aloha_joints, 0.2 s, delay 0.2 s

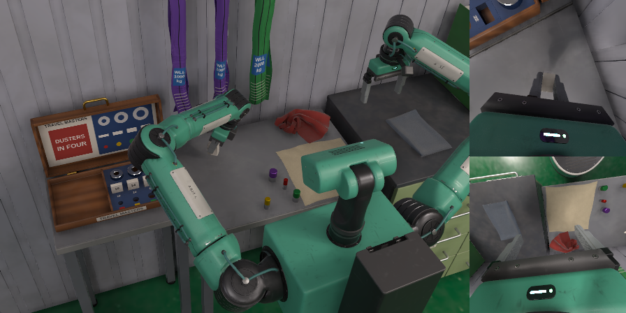R joints 152 60 -116 104 -54 111 -137, 442 -364 319, 0 0 -100, -1 100 0, 110. L joints 114 15 -114 86 96 -84 116, 663 82 64, 21 27 -94, 77 -63 -1, 22. Torso joints 457. Base. Camera -528 555 1282, 65 -30 -70, -40 -92 3
[1.985, 0.265, -1.997, 1.496, 1.683, -1.468, 2.030, 0.20, 2.647, 1.042, -2.016, 1.809, -0.950, 1.945, -2.386, 1.00, 0.457, 0.000, 0.000, 0.000]

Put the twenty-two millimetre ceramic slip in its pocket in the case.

[2.049, 0.368, -2.012, 1.594, 1.733, -1.535, 2.198, 0.00, 2.647, 1.042, -2.016, 1.808, -0.950, 1.944, -2.386, 1.00, 0.457, 0.000, 0.000, 0.000]
